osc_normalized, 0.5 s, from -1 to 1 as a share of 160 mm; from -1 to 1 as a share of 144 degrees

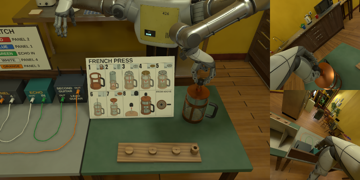R 382 -412 325, 0 0 -100, 100 0 0, 104, tips 9 -10 133, 25 112 135, 7 113 135, -11 113 131. L 501 273 233, 1 0 -100, 22 -98 0, 19, tips 16 -34 133, 26 -67 135, 7 -70 135, -11 -47 60. Base. Camera 1242 218 803, -71 -23 -67, -30 95 -2

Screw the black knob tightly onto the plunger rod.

[0.002, -0.002, -0.002, 0.000, 0.000, 0.000, -1.00, 0.000, 0.000, 0.000, 0.000, 0.000, 0.000, 0.000, 0.000, 0.000, 0.000, 0.000, 0.000, -0.003, 0.014, 0.002, -0.003, -0.001, 0.404, 0.93, 0.000, 0.003, 0.000, 0.004, 0.001, -0.003, 0.000, 0.000, 0.000, 0.000, 0.000, 0.000, 0.000, 0.000, 0.000]
